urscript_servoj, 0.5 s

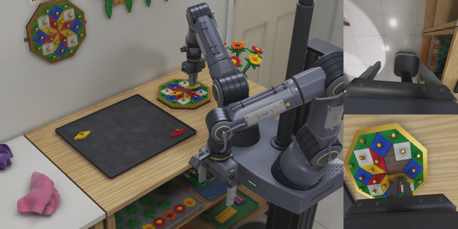R joints 110 40 -7 75 18 48 -37, -147 -676 62, 0 0 -100, -100 -3 0, 11. L joints -16 20 3 102 -22 66 29, 422 140 280, 0 0 -100, 0 -100 0, 110. Torso joints 531. Base. Camera 1109 868 1189, -49 -67 -55, -81 59 0
servoj([1.9195, 0.7026, -0.1290, 1.3039, 0.3124, 0.8368, -0.6425]) # right
rq_move(229) # right
servoj([-0.2782, 0.3547, 0.0470, 1.7828, -0.3819, 1.1498, 0.5068]) # left
rq_move(0) # left
set_torso([0.531])
set_base([0.000, 0.000, 0.0000])

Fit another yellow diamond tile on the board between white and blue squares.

servoj([1.9209, 0.7512, -0.1231, 1.2961, 0.3203, 0.7997, -0.6499]) # right
rq_move(238) # right
